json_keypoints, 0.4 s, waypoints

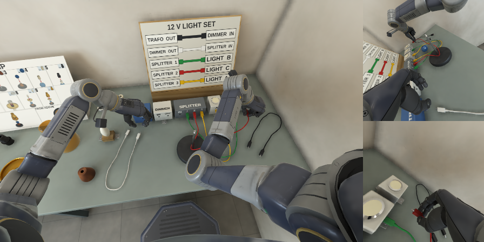R 493 -373 88, 0 -4 -100, -2 -100 4, 6, tips 15 34 124, 23 56 126, 6 52 124, -10 43 56, -22 42 51. L 478 108 127, 0 0 -100, -12 99 0, 28, tips 15 -25 125, 24 -68 126, 6 -69 125, -10 -40 66, -21 -39 60. Base. Camera 104 -10 688, 54 -8 -84, -14 -99 0
{"right": {"points": [493.0, -368.6, 208.3, 493.4, -360.6, 87.9, 492.9, -386.3, 88.9], "thumb": [15.2, 33.5, 124.4], "index": [23.3, 56.2, 125.7], "middle": [5.7, 52.4, 124.3], "ring": [-9.7, 42.9, 56.1], "little": [-21.8, 41.7, 51.2]}, "left": {"points": [478.3, 107.2, 247.5, 475.2, 131.7, 127.6, 481.0, 83.6, 127.4], "thumb": [14.7, -25.0, 124.7], "index": [23.5, -68.2, 125.6], "middle": [6.3, -68.6, 125.3], "ring": [-9.9, -40.2, 65.7], "little": [-21.4, -39.2, 59.5]}, "base": [0.0, 0.0, 0.000]}

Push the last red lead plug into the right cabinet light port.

{"right": {"points": [455.2, -309.1, 262.9, 455.1, -309.2, 142.5, 456.1, -329.1, 144.2], "thumb": [16.8, 50.5, 118.3], "index": [21.5, 46.6, 122.1], "middle": [5.5, 47.5, 122.3], "ring": [-9.8, 43.1, 56.0], "little": [-21.2, 40.9, 52.0]}, "left": {"points": [478.2, 107.6, 247.4, 475.2, 132.1, 127.5, 481.0, 83.9, 127.3], "thumb": [14.8, -24.9, 124.6], "index": [23.5, -68.7, 125.6], "ring": [-10.0, -40.1, 65.2], "little": [-21.2, -39.2, 59.6]}, "base": [-0.1, 0.2, 0.000]}
